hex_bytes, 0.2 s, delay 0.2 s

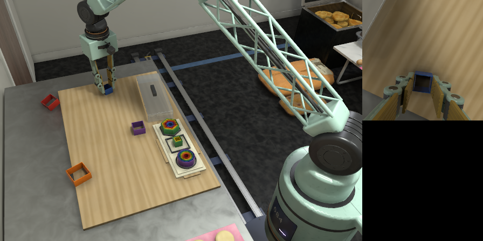R -311 875 1153, -1 100 0, -77 0 -64, 35. Base. Camera 925, 1 68 73, 100 -1 0

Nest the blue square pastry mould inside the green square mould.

8237FE70D800800800DB2800800800
